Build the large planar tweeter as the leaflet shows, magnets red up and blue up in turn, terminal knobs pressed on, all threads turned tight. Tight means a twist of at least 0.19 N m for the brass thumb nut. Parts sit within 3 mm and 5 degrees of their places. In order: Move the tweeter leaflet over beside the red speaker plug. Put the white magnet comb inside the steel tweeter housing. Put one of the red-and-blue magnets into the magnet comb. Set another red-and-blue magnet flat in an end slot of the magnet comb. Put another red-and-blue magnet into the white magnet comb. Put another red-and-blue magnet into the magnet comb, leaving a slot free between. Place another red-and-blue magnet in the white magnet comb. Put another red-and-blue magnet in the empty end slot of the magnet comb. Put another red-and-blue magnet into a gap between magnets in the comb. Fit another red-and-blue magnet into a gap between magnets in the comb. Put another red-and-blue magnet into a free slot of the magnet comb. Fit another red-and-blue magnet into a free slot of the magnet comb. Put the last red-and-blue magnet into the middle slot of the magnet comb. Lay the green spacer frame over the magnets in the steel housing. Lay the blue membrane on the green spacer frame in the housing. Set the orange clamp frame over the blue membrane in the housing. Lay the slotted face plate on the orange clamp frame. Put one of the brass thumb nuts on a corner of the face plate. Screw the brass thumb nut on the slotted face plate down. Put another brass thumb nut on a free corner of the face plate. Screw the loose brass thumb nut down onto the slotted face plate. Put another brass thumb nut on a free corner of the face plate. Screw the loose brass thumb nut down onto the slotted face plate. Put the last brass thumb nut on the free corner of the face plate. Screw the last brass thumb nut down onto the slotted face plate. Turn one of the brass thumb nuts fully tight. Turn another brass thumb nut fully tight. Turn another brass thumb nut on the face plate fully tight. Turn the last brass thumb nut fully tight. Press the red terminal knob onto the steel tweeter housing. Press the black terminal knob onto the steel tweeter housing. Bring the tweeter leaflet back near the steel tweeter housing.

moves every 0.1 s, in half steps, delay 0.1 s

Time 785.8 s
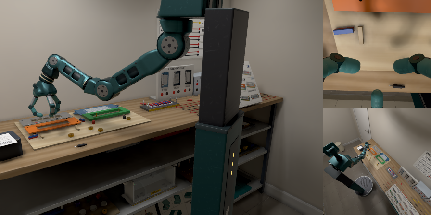C517 R370598530512598486597491521051t500466639i529517639m471517639e440563524

B532501536
R506496501501500502500 B516500518
hold
R508494502
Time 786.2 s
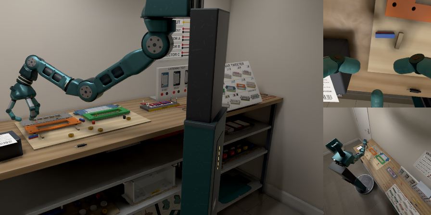C517 R360598523513598488595491528051t500466639i529517639m471517639e430563522

hold
hold
R496504500
hold
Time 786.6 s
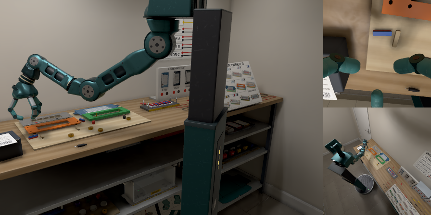C517 R361598523512598488596491528051t500466639i529517639m471517639e430563522

hold
hold
R504522502
R502548508
